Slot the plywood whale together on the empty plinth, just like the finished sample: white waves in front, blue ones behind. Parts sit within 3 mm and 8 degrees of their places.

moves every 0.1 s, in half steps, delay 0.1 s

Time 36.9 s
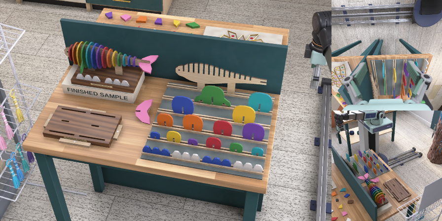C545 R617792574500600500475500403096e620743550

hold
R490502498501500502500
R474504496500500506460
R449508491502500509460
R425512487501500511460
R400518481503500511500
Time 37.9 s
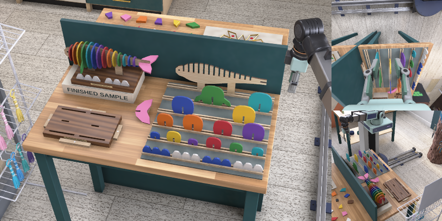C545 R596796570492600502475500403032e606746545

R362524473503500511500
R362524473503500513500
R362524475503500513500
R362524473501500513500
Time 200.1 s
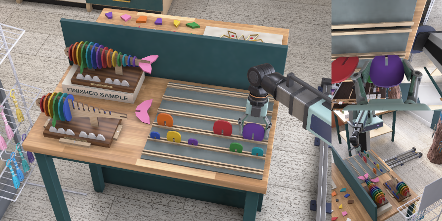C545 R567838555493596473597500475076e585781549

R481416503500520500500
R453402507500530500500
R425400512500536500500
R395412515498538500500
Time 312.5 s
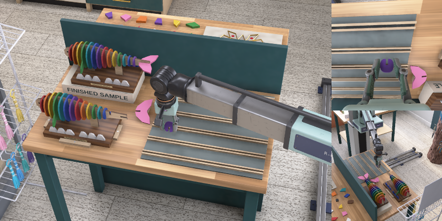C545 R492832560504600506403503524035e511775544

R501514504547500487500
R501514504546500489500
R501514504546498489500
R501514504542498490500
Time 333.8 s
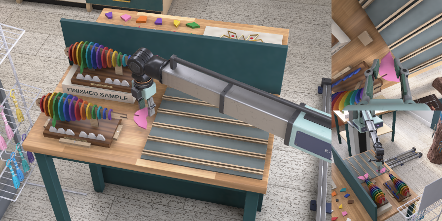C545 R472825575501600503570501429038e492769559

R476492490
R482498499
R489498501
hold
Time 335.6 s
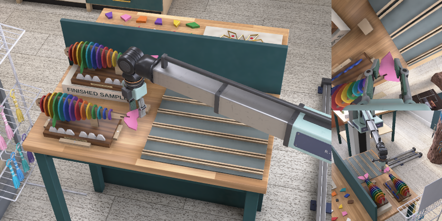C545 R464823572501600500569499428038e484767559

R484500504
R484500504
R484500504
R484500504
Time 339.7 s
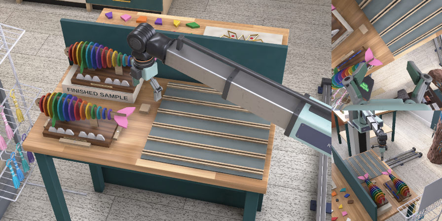C545 R475793563500600501569500428096e496740550

hold
hold
hold
hold
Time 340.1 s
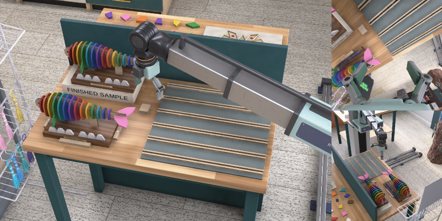C545 R477791562501600500569500428096e497739549

hold
hold
hold
hold
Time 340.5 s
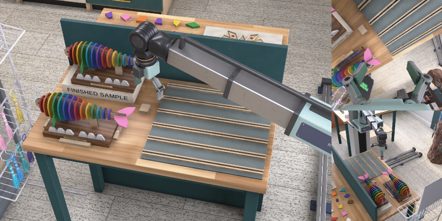C545 R477791562501600500569500428096e497739549

hold
hold
hold
hold
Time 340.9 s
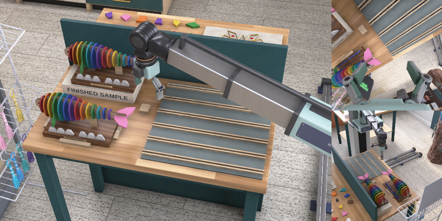C545 R477791562501600500569500428096e497739549

done
